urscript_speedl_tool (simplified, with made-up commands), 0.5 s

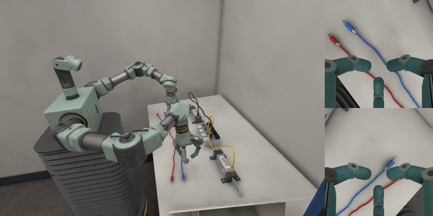R 66 617 578, 13 97 -22, -96 7 -25, 28, tips 0 -22 133, 19 11 132, -19 11 132. L 10 617 1051, -1 96 27, 100 -1 8, 28, tips 0 22 133, 19 -11 132, -19 -11 133. Base. Camera 718, -5 49 87, 100 9 0

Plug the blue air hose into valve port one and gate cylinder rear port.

right: speedl(in_tool([-0.039, 0.030, 0.049, -0.36, 0.52, -0.56]), a=5)
right: rq_move(205)
right: set_thumb([0.000, 0.000, 0.000])
right: set_index([0.000, 0.000, 0.000])
right: set_middle([0.000, 0.000, 0.000])
left: speedl(in_tool([0.083, -0.051, 0.091, 0.33, 0.47, 0.43]), a=5)
left: rq_move(205)
left: set_thumb([0.000, 0.000, 0.000])
left: set_index([0.000, 0.000, 0.000])
left: set_middle([0.000, 0.000, 0.000])
set_base([0.000, 0.000, 0.000])
